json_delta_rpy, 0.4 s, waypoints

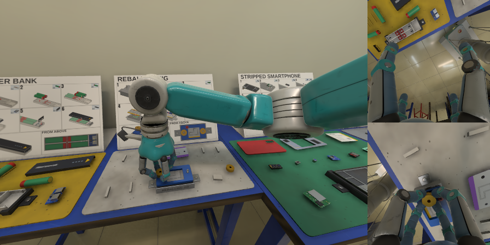R 399 -96 44, 0 0 -100, 10 -100 0, 19, tips 0 -15 123, 16 0 123, 0 17 123, -16 0 123. L 404 273 270, 0 0 -100, 0 -100 0, 126, tips 0 73 123, 73 0 123, 0 -73 123, -73 0 123. Base. Camera 158 -43 314, 79 -41 -45, -46 -89 0

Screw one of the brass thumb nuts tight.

{"right": {"position": {"x": 0.7, "y": 0.0, "z": 0.6}, "rotation": {"roll": 0.0, "pitch": 0.1, "yaw": 7.7}, "grip": 0.16, "thumb": {"thumb_x": 0.0, "thumb_y": -1.8, "thumb_z": 0.2}, "index": {"index_x": 1.7, "index_y": 0.0, "index_z": 0.1}, "middle": {"middle_x": 0.0, "middle_y": 1.8, "middle_z": 0.2}, "ring": {"ring_x": -1.9, "ring_y": 0.0, "ring_z": 0.3}}, "left": {"position": {"x": 0.1, "y": 0.3, "z": 0.0}, "rotation": {"roll": 0.0, "pitch": -0.1, "yaw": 0.0}}, "base": {"forward": -0.1, "left": 0.0, "turn_left": 0.0}}
